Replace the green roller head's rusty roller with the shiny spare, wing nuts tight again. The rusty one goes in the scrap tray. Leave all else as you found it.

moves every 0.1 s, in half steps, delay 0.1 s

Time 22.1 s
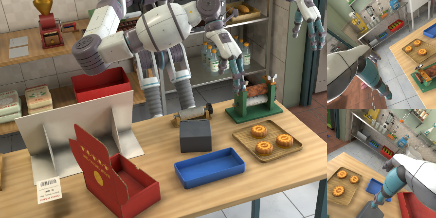C531 R545662565500600500531500405119t521486652i530630654m506630655e425641590 L631664641500600500468500595119t521514652i530370654m506370654e654651769

hold
B498502500
B493507500
B486513500
B478520500
B472527500
B467532500
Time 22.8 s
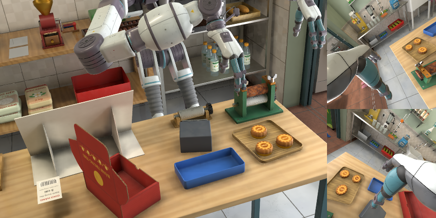C531 R548662572500600500531500405119t521486652i530630654m506630655e429641599 L635664648500600500468500595119t521514652i530370654m506370654e659650779

B463535499
B461537499
B460537499
B461536500
B464534500
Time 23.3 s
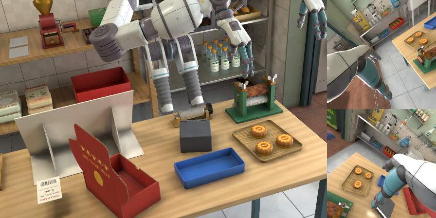C531 R559662597500600500531500405119t521486652i530630654m506630655e440641624 L646664672500600500468500595119t521514652i530370654m506370654e670651802

B468531500
B473526500
B479520500
B487513500
B494506500
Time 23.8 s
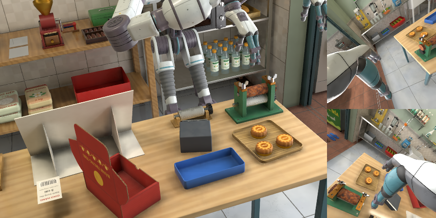C531 R568661615500600500531500405119t521486652i530630654m506630655e448641639 L655664690499600499468500595119t521514652i530370654m506370654e677651818

hold
hold
hold
hold
hold
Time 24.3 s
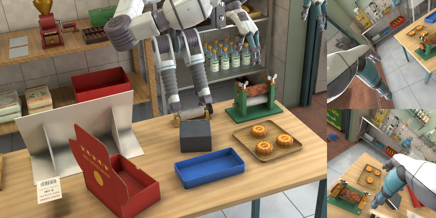C531 R567662615500600500531500405119t521486652i530630654m506630655e448641640 L654664690500600500468500595119t521514652i530370654m506370654e678651818

hold
hold
hold
hold
hold
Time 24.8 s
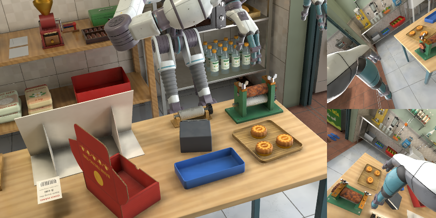C531 R568662615500600500531500405119t521486652i530630654m506630655e448641640 L655664690500600500468500595119t521514652i530370654m506370654e678651818

R493520508t500503501i500497501m500497500
R484542513500502500500t500506501i500494501m500493500
R479566515t500509501i500491501m500490500
R479570515500502500500t500510500i500490500m500490500
R482572512t500510500i500490500m500490500e475532514
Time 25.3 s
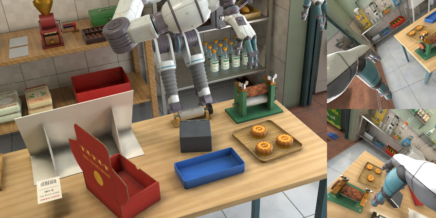C531 R565671617500600500530500405107t522494653i530621655m506622654e444647642 L655664690500600500468500595119t521514652i530370654m506370654e678651818

R490564509t500510500i500490500m500490500e480528511
R497550503t500511500i500490500m500489500e490520509
R497540501t500511500i500490500m500489500e495518507
R500520500t500511500i500490500m500489500
R500512500t500511500i500489500m500489500
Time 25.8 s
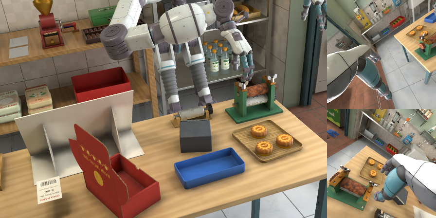C531 R563684619500600500530500405073t522511653i530604655m506605654e441652644 L655664690500600500468500595119t521514652i530370654m506370654e678651818

Rt500510500i500489500m500489500
Rt500509500i500489500m500489500
Rt500509500i500494500m500495500
Rt500507500i500495500m500495500
Rt500502500
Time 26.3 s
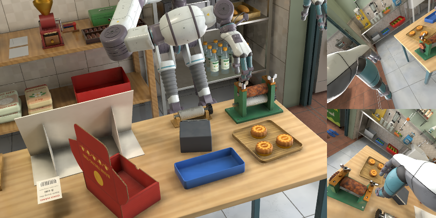C531 R563685619500600500530500405044t521526653i530590655m506590655e441653644 L655664690500600500468500595119t521514652i530370654m506370654e678651818

Rt500499500m500499500
Rt500506499i500494499m500498499
Rt500502500i500499500m500499500
Rt500505499i500497499m500498499
Rt500499500i500503500m500500501
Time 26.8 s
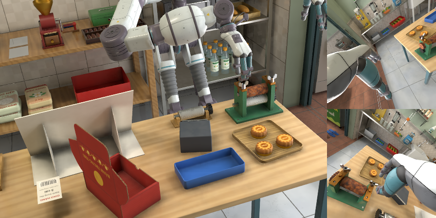C531 R563685619500600500530500405035t522530653i530585654m506587654e441653644 L655664690500600500468500595119t521514652i530370654m506370654e678651818

Ri500502500
hold
hold
R507522499
R514542497500502500500
R509552495
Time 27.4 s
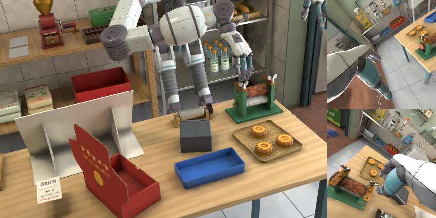C531 R564687619500600500530500405037t521530653i530586654m506587655e442655645 L655664690500600500468500595119t521514652i530370654m506370654e678651818

R496540490
R481524473
R478510457e478492502
R498500445e500486496
R526500452e527490491
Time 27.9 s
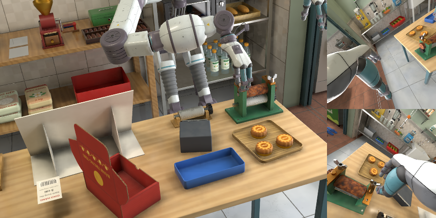C531 R561694612500600500529500404039t522528653i530586654m506587655e439656645 L655664690500600500468500595119t521514652i530370654m506370654e678651818

R552500473t500502500
R560500500
R550500531t501503500
R529498552t503503500
R496500559e495506502
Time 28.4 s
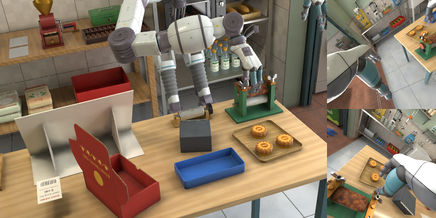C531 R572694610500600500529500404035t519531653i530586654m506587655e450657644 L655664690500600500468500595119t521514652i530370654m506370654e678650818

R468500552t504498501e468502504
R445500523t502496501
R439500495t500495501
R454500464t498496500
R479502446t496497500
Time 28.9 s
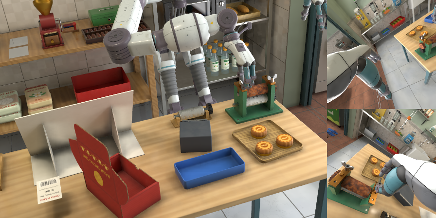C531 R563694617500600499529499404037t525529654i530586654m506587655e439657646 L655664690500600500468500595119t521514652i530370654m506370654e678651818

R510500442t496499500
R538500455t496502500e537490489
R556500484e553492487
R558500512t500505499
R540500540
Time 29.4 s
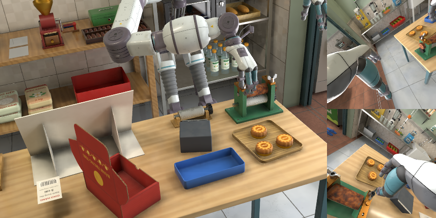C531 R569694608500600501529501404041t517526654i530587654m506587655e447656644 L655664690500600500468500595119t521514652i530370654m506370654e678651818

R516498556t505504500
R486500557
R461502545t505496501
R443500514t502495501e445496508
R442500483t500495500e445488508
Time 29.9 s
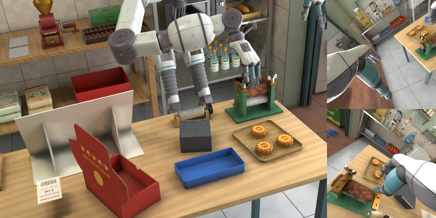C531 R568694618500600500529500404034t524533653i530587654m506587655e443658645 L655664690500600500468500595119t521514652i530370654m506370654e678651819

R462500455t498495500
R489502442t497497500
R523502447t496500500
R546500465t497503500
R558500495t498504500
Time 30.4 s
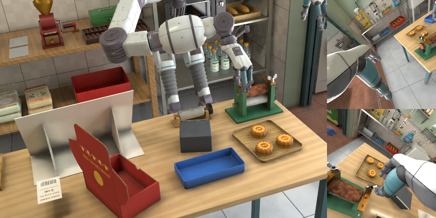C531 R565694608500600500529500404042t521524654i530587654m506587655e443656645 L654664690500600500468500595119t521514652i530370654m506370654e678651818

R553498523t501505500e549500491
R530498549t503505500e527500496
R504498560t505503500
R475502552t506500500
R452502535t504495501
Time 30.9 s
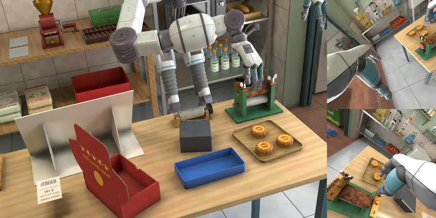C531 R572694616500600500529500404032t521534653i530587654m506587655e448657644 L655664690500600500468500595119t521514652i530370654m506370654e678651819

R442500500t501495501
R447500470t498495500
R471500448t497496500e474486500
R500502440t496498500e502484494
R534500453t496501500
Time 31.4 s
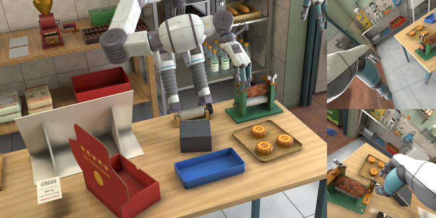C531 R562694612500600500529500404041t524526654i530587654m506587655e439656645 L654664690500600500468500595119t521514652i530370654m506370654e678651818

R553500476
R557500508t499505499
R547498534
R520498551t504505500
R496500554t507502500e493504501
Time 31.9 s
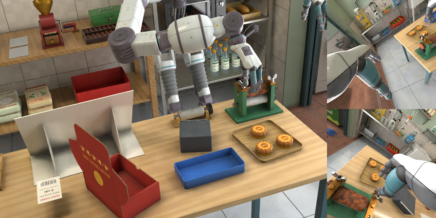C531 R572693611500600500529500404036t516531652i530587654m506587655e449657644 L655664690500600500468500595119t521514652i530370654m506370654e678650818

R488502540t506497501
R492502520t504493501
Rt501494501
Rt499494501
Rt498495501
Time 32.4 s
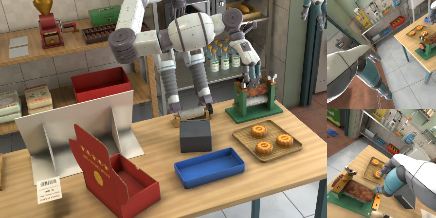C531 R571693617500600500529500404035t525531653i530587654m506587655e448657644 L655664690500600500468500595119t521514652i530370654m506370654e678651818

Rt497496501
hold
Rt497497500
R497500501t497498500
R483500506500512500500
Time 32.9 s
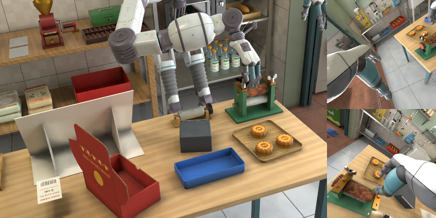C531 R571694617500600500529500404039t523528654i530587654m506587655e448657644 L655664690500600500468500595119t521514652i530370654m506370654e678651818

R462500509500528500500t497499500
R452500502500538500500
R453500488499540502500t498501500m500498499
R473498493499540502500t499502499m500499499e515504500
R496500509499540502500t500506499i500498500m500498500e540504497
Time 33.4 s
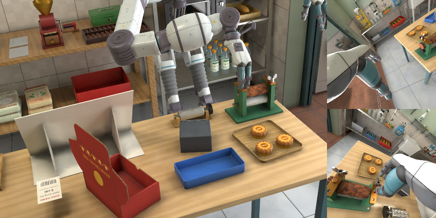C531 R562693617500600500503500400040t522526654i530587654m506586654e447659645 L655664690500600500468500595119t521514652i530370654m506370654e678651818

R522504522501542503500t501510498i500496499m500498499e565492489
R537508519501544503500t501509498i500495499m500497499e580474483
R533504509499530502500t500508498i500495499m500497499e559462481
R518502503499508502500t499497501i500501501m500499501e523464486
R502500501t499498502i500499501m500497501e501478492
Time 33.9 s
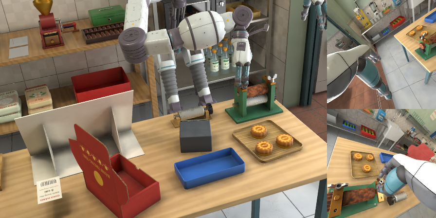C531 R567694620500600500472500404023t522538651i530581653m506583653e460654642 L655665690500600500468500595119t521514652i530370654m506370654e678651818

Rt500499502i500498501m500497501
Rt500503501i500496500m500495500
Rt500505500i500495500m500495500
Rt500505500i500495500m500495500
Rt500505500i500495500m500495500
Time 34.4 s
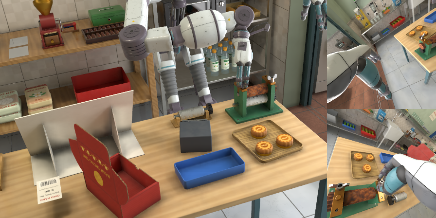C531 R567694620500600500474500403018t521539653i530577655m506577654e459653642 L655664690500600500468500595119t521514652i530370654m506370654e678651818

Rt500504500i500495500m500495500
Rt500505500i500495500m500495500
Rt500505500i500499500m500495500
Rt500505500m500500499
Rt500504499i500496499m500499499
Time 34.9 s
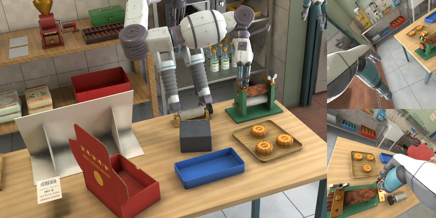C531 R567694620500600500474500403008t522544654i530573655m506571655e459653642 L655664690500600500468500595119t521514652i530370654m506370654e678651818

Rt500507497i500492498m500497498
Rt501509496i500491497m500495498
R500500500500484500500t500507498i500493498
R499500502500444500500m500497499
R499500504500408500500e402470504
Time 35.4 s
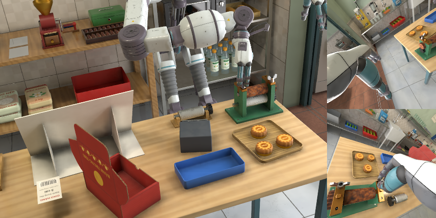C531 R567694620499600500489500401005t521545653i530571655m506571654e455652642 L655664690500600500468500595119t521514652i530370654m506370654e678651818

R497498503501392498500t501507497
R497498503501394498500t501509497i500494498m501496499e393470513
R497498503501404496500t501510496
R499494502501422496500i499494498m500496498
R500488500501448496500t501510497
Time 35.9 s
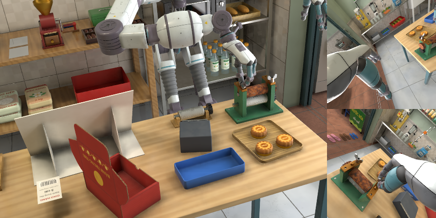C531 R566694621498600499566500425005t522546653i530570655m506571655e433645644 L655664690500600500468500595119t521514652i530370654m506370654e678651819

R493480497503470497500m500495498
R476472490503482497500e465476506
R450474480503486499500e445472513
R420482468501482498500t501509497i500495498m500496498e421476524
R398492459501476498500t501508498e403480537
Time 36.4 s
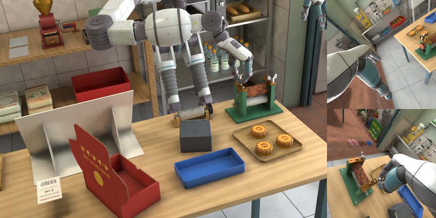C531 R558689618500600499580500440005t522545653i529570654m506571655e422640647 L655664690500600500468500595119t521514652i530370654m506370654e678651819

R387504455501472498500t501509497e400484544
R390518456502470501500t501510497i500494498m501496498
R402548461502466501500t501511497
R423578467502464501500
R451602478502466501500
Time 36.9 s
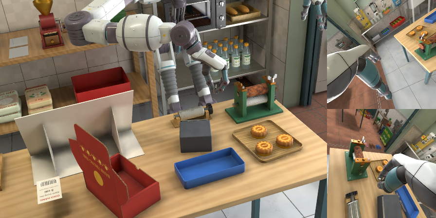C531 R533697608500600500594500465005t522545653i530570654m506571654e402640657 L655664690500600500468500595119t521514652i530370654m506370654e678651819

R476610490500470500500e501536509
R493606497500474500500
R498594499500478500500
R499584502500484500500
R499570502500488500500
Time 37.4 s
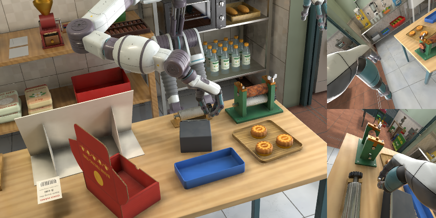C531 R530722606500600500599500486005t522546653i530570654m506571654e404650658 L655664690500600500468500595119t521514652i530370654m506370654e678651819

R500556500500492500500t501509497i500495498
R500544500t501506498i500497499m500496499e510514497
R500532500499498502500
R500520500
hold
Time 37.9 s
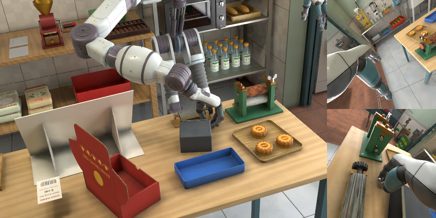C531 R530732606500600500599500490005t522545653i530570654m506570655e406653658 L655664690500600500468500595119t521514652i530370654m506370654e678651818

Rt500509497i500496498
Rt500510497i500495498m500497498
Rt501511497i499494498m500496498
Rt500509498i499495499m500497499
Rt500504499i500498500m500499500
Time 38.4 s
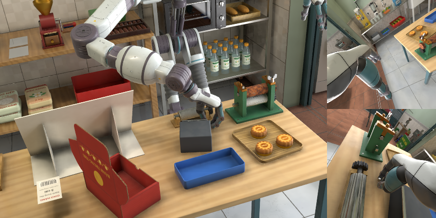C531 R530732606500600500599500490005t522545653i529570654m506571654e406654658 L655664690500600500468500595119t521514652i530370654m506370654e678651818

R500500500t500499500i501500500m500500501
Ri501501500m500501500
Rt500499500
Ri500502500m500501500
Rt500498500i500503500m500503500
R500496500t500493500i500506500m500508500
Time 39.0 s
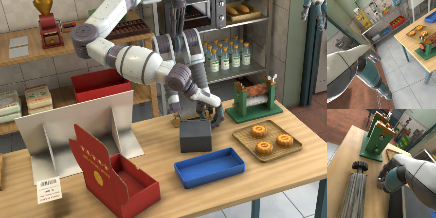C531 R530732606499600500599501490010t522543653i531572654m506573655e406654658 L655664690500600500468500595119t521514652i530370654m506370654e678651818

R500490500t500490500i500510500m500511500
R500470500500502500500
R500448500500506500500t500501500i499501500m500499500
R501414498500514500500t499500500i499501500m501500500
R500392500500524500500e477450499
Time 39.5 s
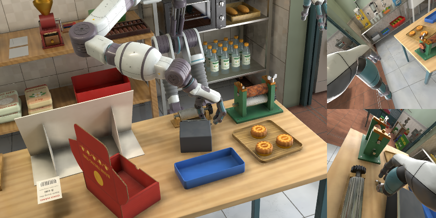C531 R529722606499600500599501485024t522536653i530580654m506580655e404650658 L655664690500600500468500595119t521514652i530370654m506370654e678651818

R502374501501532498500t500495500i500505500m500505500e477442499
R506370502500536500500t500499500i500501500m500501500e481444499
R527374509500542500500t500496500i500503500m500503500e500452489
R553388517500546500500t500499500i500501500m500501500e527462474
R587412526500548500500t500497500i500503500m500503500e559476459
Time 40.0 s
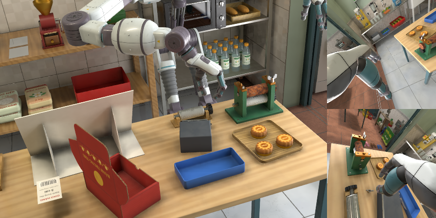C531 R534692608500600500589500454033t521531653i530584654m506585655e402637656 L654664690500600500468500595119t521514652i530370654m506370654e678651818

R610436533500548500500e590488448
R624462539500546500500i500502500e616500443
R628482541499544502500e633508443
R632492542499542502500e646510448
R631500544499540502500e653510458
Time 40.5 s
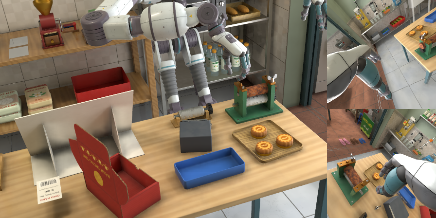C531 R563682617500600501564500423036t521530653i530587654m506587655e430637643 L655664690500600500468500595119t521514652i530370654m506370654e678650818

R629504543497538501500e657510468
R624506541497536501500e655510478
R612514538499534502500e644514489
R597518532500532500500e630514498
R565536522498524499500e589520503
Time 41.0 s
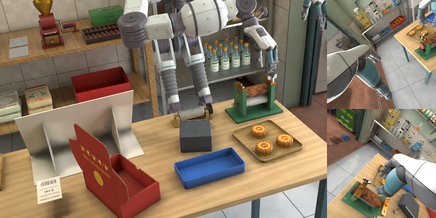C531 R592683626500600501537501407037t521530653i530587654m506587655e466639638 L655664690500600500468500595119t521514652i530370654m506370654e678650818

R530552512497516501500
R505556504499508502500
R499542502
R499526497
hold
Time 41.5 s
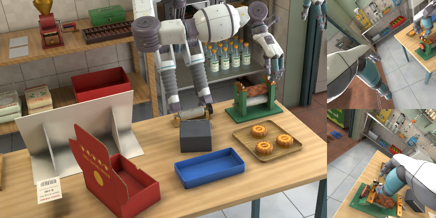C531 R595694628500600500529500404037t521530653i530587654m506587655e472645639 L655664690500600500468500595119t521514652i530370654m506370654e678651818

R500504500
hold
hold
hold
R486500481
R476502462
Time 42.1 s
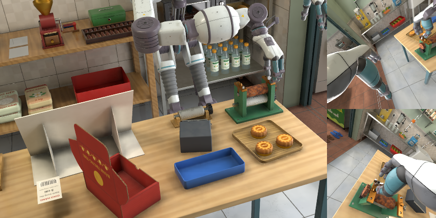C531 R595694628500600500530500404037t521530653i530587654m506587655e472645639 L655664690500600500468500595119t521514652i530370654m506370654e678651818

R487502447e481492499
R514502449501500498500e507490499
R541498463
R555502487
R555498518t502503500
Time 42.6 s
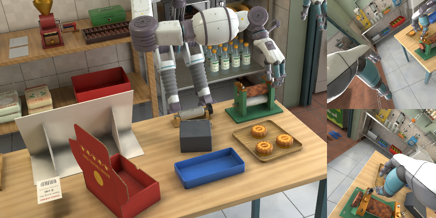C531 R597694617500600501530501404039t520528653i530587654m506587655e475644639 L654664690500600500468500595119t521514652i530370654m506370654e678651818

R542498541
R514500555e518502503
R488502558t504499500
R458502539t502496500
R444502516
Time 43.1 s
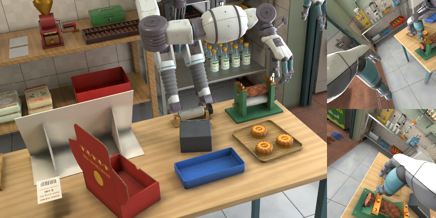C531 R602694627500600500530500404033t523533653i530587654m506587655e477645640 L655664690500600500468500595119t521514652i530370654m506370654e678651819

R444500484t499495501
R457500461t497496501e457492495
R486500445e483486495
R514498443t496500500
R542498461t498503499
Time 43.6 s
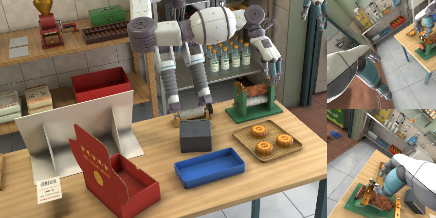C531 R593694621500600500529500404041t523525654i530587654m506587655e469644639 L654664690500600500468500595119t521514652i530370654m506370654e678651818

R556500484t499504499
R556500516t500505499
R543500539t502505499e542500504
R514500555t504503500e518500503
R490500558t505500500e491504501
